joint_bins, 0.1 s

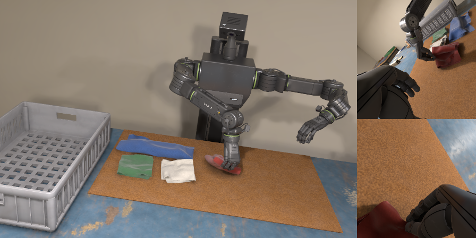R joints 97 2 -109 61 96 -65 37, 580 48 48, -34 -14 -93, 86 35 -37, 0, tips 14 32 104, 19 43 106, 6 41 107, -11 38 102, -23 40 92. L joints 86 89 -81 105 128 -56 -49, 464 343 157, 15 -21 -97, -55 79 -26, 46, tips 12 -10 105, 17 -69 105, 3 -68 105, -11 -69 102, -23 -71 92. Torso joints 619. Base. Camera 1856 -92 807, -91 -6 -41, -11 99 10

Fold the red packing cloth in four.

128 128 128 128 128 128 128 0 128 128 128 128 128 128 128 128 128 128 128 128 128 128 128 128 128 128 128 128 128 128 146 128 128 128 128 128 128 128 128 128 128 128 128 128 128 128 128 128 128 128
